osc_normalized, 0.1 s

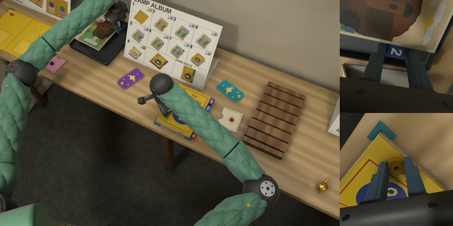R 731 0 40, 0 0 -100, 55 83 0, 23. L 1018 412 66, 0 -1 -100, 100 -5 0, 31. Base. Camera 229 -347 1193, 39 25 -89, 49 -87 -3

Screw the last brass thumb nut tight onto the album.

[0.000, 0.000, 0.000, -0.001, -0.001, -0.321, 0.75, 0.000, 0.000, 0.000, 0.000, 0.000, 0.000, 1.00, 0.000, 0.000, 0.000]
